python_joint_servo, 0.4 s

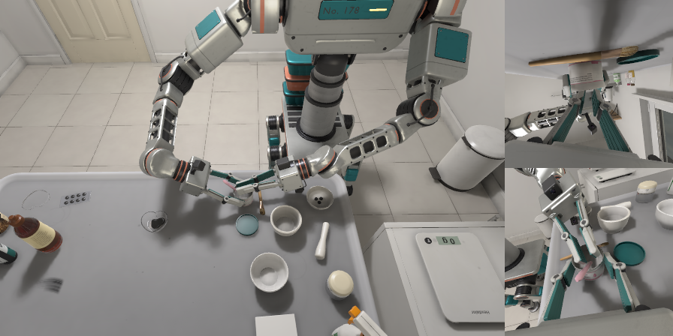R joints 32 54 -27 76 -92 97 62, 549 -355 37, 7 86 -51, 100 -8 0, 62. L joints 60 -9 -82 60 -79 18 -79, 550 -344 66, 15 -95 -28, 94 6 33, 16. Torso joints 241. Camera 1015 -304 790, -60 -1 -80, 0 100 -1
right.servo_j([0.555, 0.942, -0.468, 1.328, -1.608, 1.701, 1.079])
right.gripper.move(0.062)
left.servo_j([1.053, -0.151, -1.432, 1.043, -1.384, 0.319, -1.373])
left.gripper.move(0.016)
torso.move(0.241)

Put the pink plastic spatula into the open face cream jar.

right.servo_j([0.555, 0.942, -0.468, 1.328, -1.608, 1.701, 1.078])
right.gripper.move(0.052)
left.servo_j([1.269, 0.013, -1.645, 1.322, -1.536, 0.147, -0.834])
left.gripper.move(0.055)
